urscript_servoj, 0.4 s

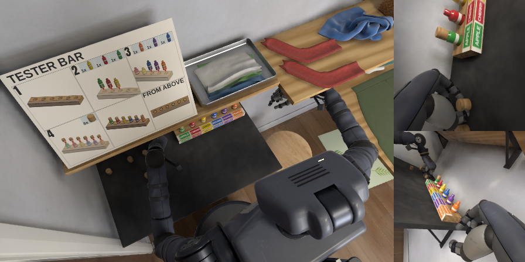R joints 1 52 6 81 118 -74 -73, 469 -386 73, 16 50 -85, 52 69 50, 10, tips 15 29 124, 15 65 125, 6 43 74, -10 40 66, -21 39 60. L joints 15 17 -16 107 18 -72 -34, 560 185 23, 31 29 -90, -68 73 0, 9, tips 15 -29 124, 16 -62 125, 6 -44 65, -10 -41 57, -21 -41 52. Torso joints 672. Base. Camera 98 219 1085, 38 -20 -90, -47 -88 0
servoj([0.0259, 0.9135, 0.1107, 1.4099, 2.0615, -1.2964, -1.2776]) # right
rq_move(228) # right
set_thumb([0.015, 0.029, 0.124]) # right
set_index([0.015, 0.065, 0.125]) # right
set_middle([0.006, 0.043, 0.074]) # right
set_ring([-0.010, 0.040, 0.066]) # right
set_little([-0.021, 0.039, 0.060]) # right
servoj([0.2545, 0.2894, -0.2798, 1.8699, 0.3214, -1.2570, -0.5917]) # left
rq_move(232) # left
set_thumb([0.015, -0.029, 0.124]) # left
set_index([0.016, -0.062, 0.125]) # left
set_middle([0.006, -0.044, 0.065]) # left
set_ring([-0.010, -0.041, 0.057]) # left
set_little([-0.021, -0.041, 0.052]) # left
set_torso([0.672])
set_base([0.000, 0.000, 0.0000])

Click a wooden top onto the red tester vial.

servoj([0.0262, 0.9134, 0.1106, 1.4090, 2.0619, -1.2969, -1.2780]) # right
set_index([0.015, 0.064, 0.125]) # right
set_middle([0.006, 0.044, 0.074]) # right
servoj([0.2946, 0.2627, -0.3120, 1.9677, 0.2917, -1.3861, -0.5407]) # left
rq_move(255) # left
set_thumb([0.017, -0.041, 0.121]) # left
set_index([0.017, -0.050, 0.122]) # left
set_middle([0.006, -0.045, 0.063]) # left
set_little([-0.021, -0.042, 0.051]) # left
set_base([0.000, 0.000, -0.0001])
